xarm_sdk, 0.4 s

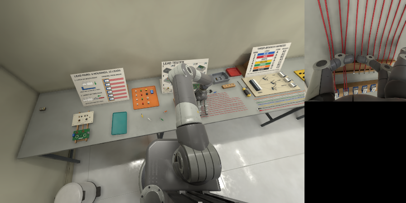R 588 -250 13, -15 -3 -99, -97 -20 16, 5, tips 0 -15 158, 30 125 157, 0 13 160, -30 125 157. Base. Camera 9 157 986, 53 0 -85, 1 -100 0
arm.set_servo_cartesian([587.8, -250.4, 13.2, 171.1, 0.3, -78.5])
arm.set_gripper_position(30)
arm.move_thumb(0.0, -15.3, 157.8)
arm.move_index(30.3, 124.9, 156.9)
arm.move_middle(0.0, 13.3, 159.9)
arm.move_ring(-30.3, 124.7, 157.0)
base.move(0.0, 0.0, 0.0)

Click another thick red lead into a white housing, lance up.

arm.set_servo_cartesian([587.8, -250.1, 11.5, 171.3, 0.1, -78.5])
arm.set_gripper_position(31)
arm.move_thumb(0.0, -15.8, 157.8)
arm.move_index(30.3, 123.9, 157.0)
arm.move_middle(0.0, 13.8, 159.8)
arm.move_ring(-30.3, 125.0, 156.7)
